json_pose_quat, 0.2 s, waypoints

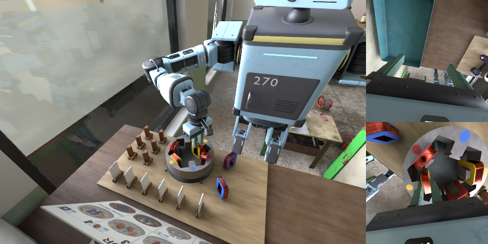R 364 -264 951, 0 0 -100, 86 -51 0, 19. L 530 371 1229, 0 0 -100, 0 -100 0, 110. Base. Camera 840 -101 1474, -71 -33 -63, -39 92 -5
{"right": {"position": [0.364, -0.264, 0.951], "rotation": [0.001, 0.869, 0.496, 0.000], "gripper": 0.019}, "left": {"position": [0.530, 0.371, 1.229], "rotation": [0.002, 1.000, -0.001, -0.001], "gripper": 0.110}, "base": [0.000, 0.000, 0.000]}

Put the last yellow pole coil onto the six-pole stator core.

{"right": {"position": [0.359, -0.261, 0.951], "rotation": [0.000, 0.869, 0.496, -0.001], "gripper": 0.010}}
